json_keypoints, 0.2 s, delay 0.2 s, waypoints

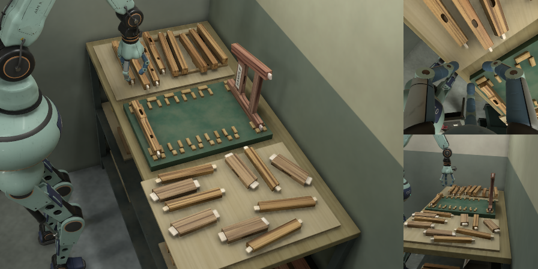R 388 76 113, 0 1 -100, 38 -92 -1, 51, tips 0 -34 147, 29 17 146, -29 17 146. Base. Camera -10 -1339 1315, 31 62 -72, 92 -39 7
{"arm": {"points": [388.3, 74.2, 233.4, 374.4, 108.4, 113.8, 401.8, 42.7, 113.0], "thumb": [0.0, -33.9, 146.6], "index": [28.8, 16.7, 146.2], "middle": [-28.8, 17.1, 146.1]}, "base": [0.0, 0.0, 0.000]}

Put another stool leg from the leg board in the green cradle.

{"arm": {"points": [403.4, 196.0, 215.5, 368.6, 202.4, 95.5, 439.0, 191.1, 95.6], "thumb": [0.0, -33.8, 146.6], "index": [28.5, 16.9, 145.9], "middle": [-29.0, 17.1, 146.1]}, "base": [-0.6, 0.0, 0.000]}
